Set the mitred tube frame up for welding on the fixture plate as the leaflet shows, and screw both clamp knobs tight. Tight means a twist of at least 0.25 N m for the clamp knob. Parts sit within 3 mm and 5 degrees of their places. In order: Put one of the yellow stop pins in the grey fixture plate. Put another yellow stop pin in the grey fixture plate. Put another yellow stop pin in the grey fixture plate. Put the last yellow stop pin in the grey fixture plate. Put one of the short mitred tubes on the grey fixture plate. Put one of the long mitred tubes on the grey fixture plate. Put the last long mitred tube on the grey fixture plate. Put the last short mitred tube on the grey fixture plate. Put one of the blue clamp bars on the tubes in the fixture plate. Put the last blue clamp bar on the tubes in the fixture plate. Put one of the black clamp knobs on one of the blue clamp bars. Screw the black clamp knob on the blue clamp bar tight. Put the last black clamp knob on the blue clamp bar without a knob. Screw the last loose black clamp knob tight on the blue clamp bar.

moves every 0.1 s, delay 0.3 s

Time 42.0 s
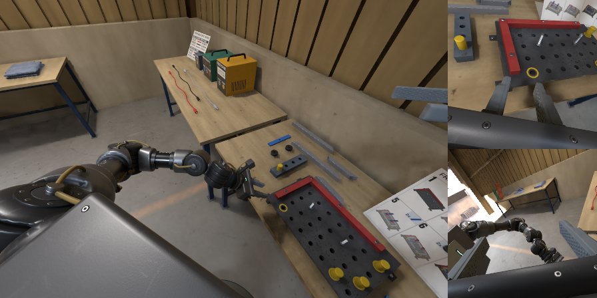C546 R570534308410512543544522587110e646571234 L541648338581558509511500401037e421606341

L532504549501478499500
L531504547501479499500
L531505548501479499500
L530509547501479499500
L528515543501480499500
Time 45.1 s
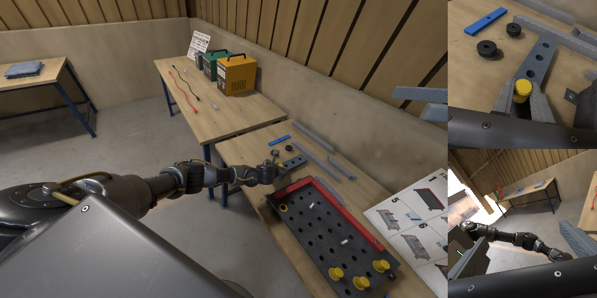C546 R570534308410512543544522587110e646571234 L573672385557554562574500432024e470618331

L500485500
L500471499
L500457498
L498453494500501500500
L497451486500503500500
L496455476500504500500
L494464463500506500500
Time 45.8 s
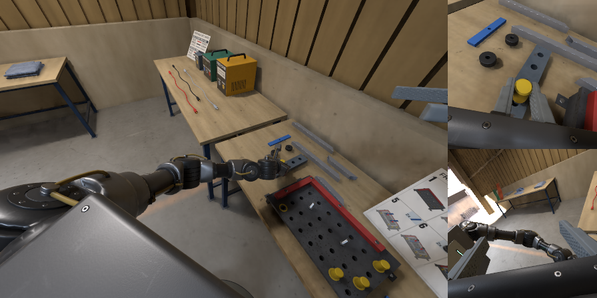C546 R570534308410511543544522587110e646571234 L572660384557554562573500432024e467616334

L492473452500508500500
L491485445500510500500
L491493442500510500500e483511494
L491500440500510499500e485512492
L490502440500510499500
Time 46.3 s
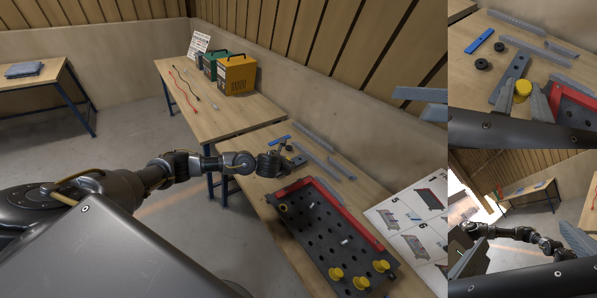C546 R570534308410511542544522587110e646571234 L569642365563555555565500424024e457614338

L490510442500510500500
L492518448500509500500
L494531460500507500500
L496536474500504500500
L497533487500502500500
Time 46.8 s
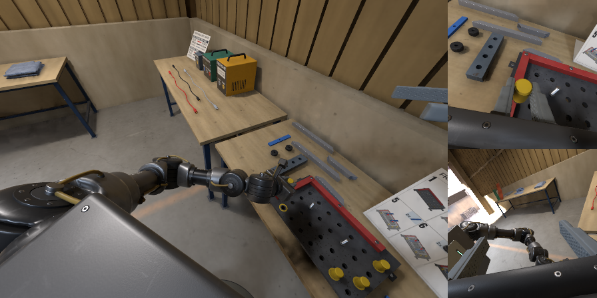C546 R570534308410511543544522587110e646570234 L565645337572554544552500414024e451619335

L498523494
L499511499
hold
hold
hold
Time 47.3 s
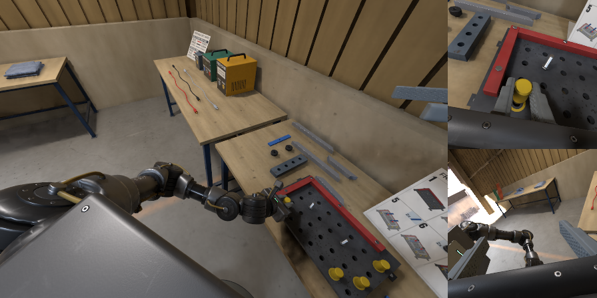C546 R570534308410512543544522587110e646570234 L563658330574554541548500412024e450622331

L500501500
L499503500
L499506499
L499508499
L500510500
L500511500
L500511500
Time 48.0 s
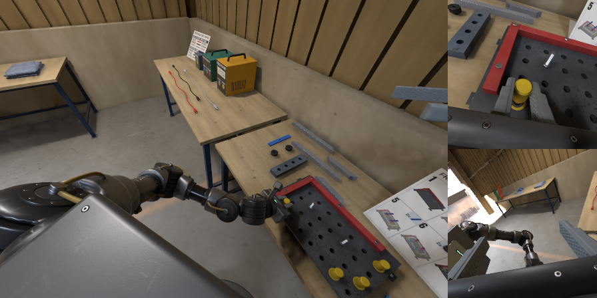C546 R570534308410512543544522587110e646570234 L563659330573554541548500412024e450623331

L500509500
L500506500
L499502499
hold
hold
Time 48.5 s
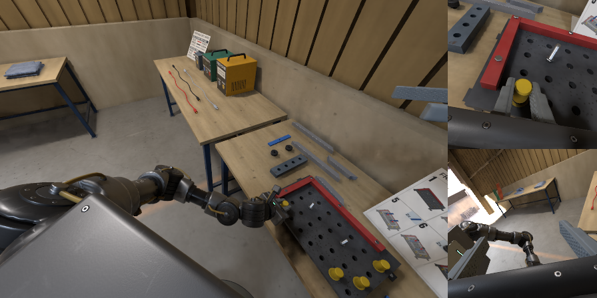C546 R570534308410512543544522587110e646570234 L563665330574554541548500412024e450624329

hold
L500500500500500500515
L500500500500500500510
hold
hold
hold
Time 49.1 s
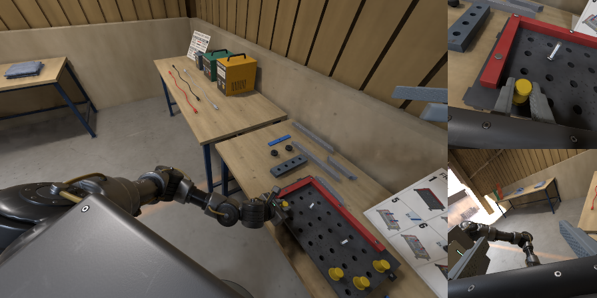C546 R570534308410512543544522587110e646570234 L563665330574554541548500412026e450624329

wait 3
R504510504500501498460 L500485500
R509521508499503497460 L498469500
R515535514499505495460 L487458503500499500500
R519544518499507493460 L474460507499497501500
R521551520498508492460 L458471511499495501500
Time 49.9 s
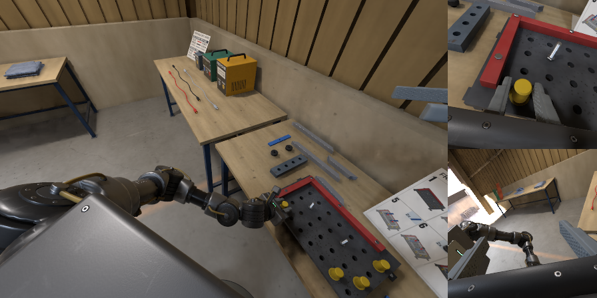C546 R571537309411513543545521587110e647571233 L563662330574554541548500412034e450623331

R521552521497508492466 L447485514499493501500
R521552521497508492500 L440495514499493501500
R521551521497508492500 L439496515500493501500
R522552520497508492500 L439496516500492501500
R523553520497508492500 L439496516500492501500
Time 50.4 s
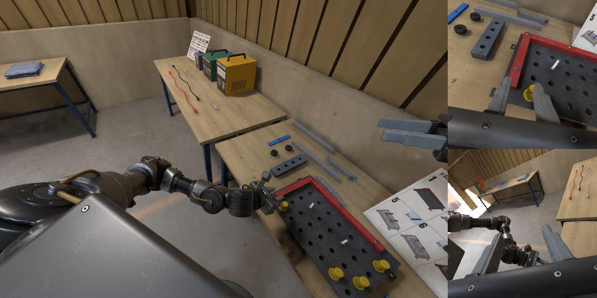C546 R579557317418523552556519581052e647575229 L548648333570555544553500415034e437618335

R523552520497508492500 L440496516499492501500
R522552520497508492500 L439496515500492501500
R522550520496508492500 L440496515500493501500e449473490
R523552520496509493500 L439496515500493501500e449464493
R523551520496509493500 L440495516499492501500
